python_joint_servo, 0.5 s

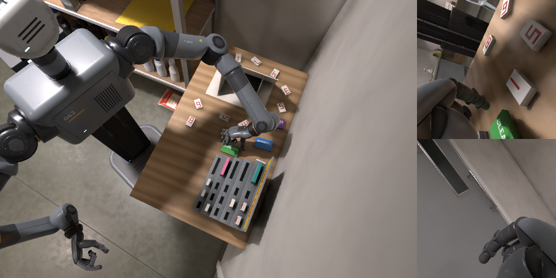R joints 42 83 -123 105 -62 -86 -121, 420 -368 115, 87 44 -21, 47 -87 14, 23, tips 16 19 123, 26 74 125, 6 44 75, -13 40 67. L joints 26 60 -37 78 113 -93 -152, 462 314 42, 18 -47 -86, 88 46 -7, 62, tips 17 7 124, 28 -99 125, 6 -44 75, -13 -40 66. Torso joints 779. Base. Camera 614 -1 1145, -21 22 -95, 72 69 0
right.servo_j([0.730, 1.447, -2.138, 1.827, -1.083, -1.503, -2.119])
right.gripper.move(0.023)
right.move_thumb(0.016, 0.019, 0.123)
right.move_index(0.026, 0.074, 0.125)
right.move_middle(0.006, 0.044, 0.075)
right.move_ring(-0.013, 0.040, 0.067)
left.servo_j([0.462, 1.040, -0.652, 1.362, 1.976, -1.629, -2.647])
left.gripper.move(0.062)
left.move_thumb(0.017, 0.007, 0.124)
left.move_index(0.028, -0.099, 0.125)
left.move_middle(0.006, -0.044, 0.075)
left.move_ring(-0.013, -0.040, 0.066)
torso.move(0.779)
base.move(0.000, 0.000, 0.000)

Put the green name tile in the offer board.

right.gripper.move(0.024)
right.move_index(0.025, 0.074, 0.125)
right.move_middle(0.006, 0.044, 0.074)
left.servo_j([0.470, 0.983, -0.675, 1.298, 1.932, -1.609, -2.681])
left.gripper.move(0.060)
left.move_thumb(0.017, 0.004, 0.124)
left.move_index(0.028, -0.095, 0.125)
